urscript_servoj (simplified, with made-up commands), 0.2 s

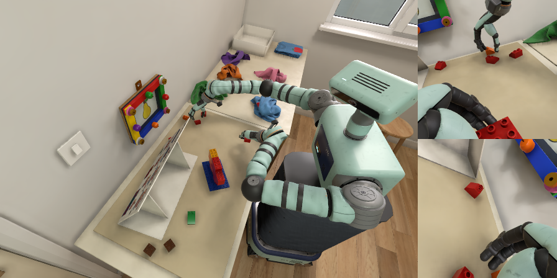R joints 62 57 -37 71 95 -67 6, 668 -312 58, 0 0 -100, 87 49 0, 41, tips 12 12 105, 18 66 105, 3 66 105. L joints 87 11 -80 109 56 -100 157, 383 -196 79, -2 -50 -86, -100 4 0, 26, tips 13 -20 104, 17 -59 105, 3 -60 105. Torso joints 166. Base. Camera 539 528 868, 4 -65 -76, -99 -14 6
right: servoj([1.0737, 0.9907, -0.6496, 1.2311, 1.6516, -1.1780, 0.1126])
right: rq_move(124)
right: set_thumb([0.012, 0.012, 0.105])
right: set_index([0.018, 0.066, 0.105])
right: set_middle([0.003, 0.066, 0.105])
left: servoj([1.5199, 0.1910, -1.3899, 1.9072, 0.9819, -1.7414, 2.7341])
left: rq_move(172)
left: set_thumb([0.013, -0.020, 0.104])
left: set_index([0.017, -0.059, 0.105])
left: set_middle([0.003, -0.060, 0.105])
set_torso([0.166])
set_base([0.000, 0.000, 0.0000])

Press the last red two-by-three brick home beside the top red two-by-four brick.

right: servoj([1.0731, 0.9904, -0.6496, 1.2301, 1.6515, -1.1774, 0.1114])
right: rq_move(125)
right: set_index([0.017, 0.065, 0.105])
left: servoj([1.5178, 0.3235, -1.3519, 2.0295, 1.0507, -1.8150, 2.7906])
left: rq_move(218)
left: set_thumb([0.015, -0.040, 0.098])
left: set_index([0.017, -0.044, 0.101])
left: set_middle([0.003, -0.052, 0.103])
set_base([0.000, 0.000, 0.0001])
